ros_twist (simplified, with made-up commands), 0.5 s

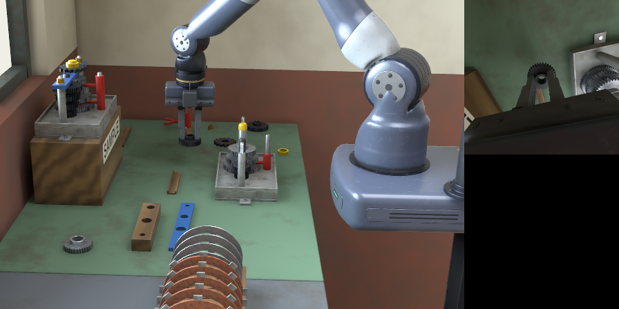R 486 -209 83, 1 0 -100, -100 -6 -1, 23. Camera 368 1437 669, 1 -93 -36, -100 -2 2

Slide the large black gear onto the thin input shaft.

twist: {linear: {x: -0.111, y: 0.158, z: 0.112}, angular: {x: 0.00, y: 0.00, z: -0.07}}
gripper: {position: 0.013}
